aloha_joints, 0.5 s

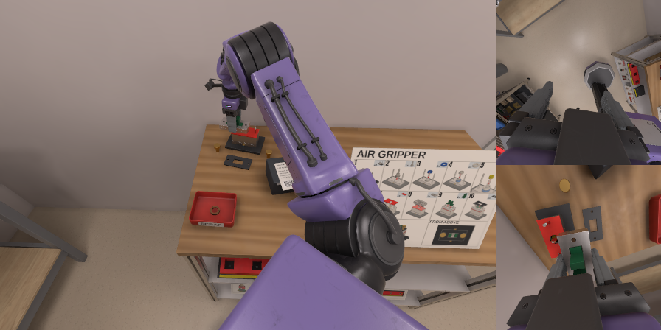R joints 125 16 -29 67 37 -69 135, 547 -524 147, -1 1 -100, -41 91 1, 48. L joints 170 -8 -42 82 53 -118 1, 403 426 509, 0 0 -100, 0 -100 0, 94. Torso joints 807. Base. Head -50 49. Camera 100 -60 670, 41 -50 -76, -77 -64 0
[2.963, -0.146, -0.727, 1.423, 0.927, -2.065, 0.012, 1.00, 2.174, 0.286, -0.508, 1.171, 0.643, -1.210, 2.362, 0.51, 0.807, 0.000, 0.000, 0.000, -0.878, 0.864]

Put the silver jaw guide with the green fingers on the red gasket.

[2.963, -0.146, -0.728, 1.424, 0.926, -2.064, 0.011, 1.00, 2.159, 0.310, -0.511, 1.124, 0.645, -1.236, 2.364, 0.41, 0.807, 0.000, 0.000, 0.000, -0.875, 0.864]
